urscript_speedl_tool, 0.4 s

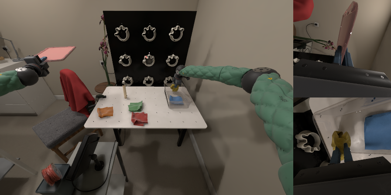R 290 541 924, 0 93 36, 2 36 -93, 11. L -637 207 678, -22 -11 97, 2 -99 -11, 6. Base. Head 2 36. Camera 643, 0 60 80, 100 0 0

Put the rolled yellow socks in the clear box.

speedl(in_tool([0.003, 0.062, 0.052, 0.31, 0.00, 0.01]), a=5) # right
rq_move(240) # right
speedl(in_tool([0.001, 0.001, -0.002, 0.00, 0.00, 0.00]), a=5) # left
rq_move(244) # left
set_base([0.000, 0.000, 0.000])
set_head([0.00, 0.00])
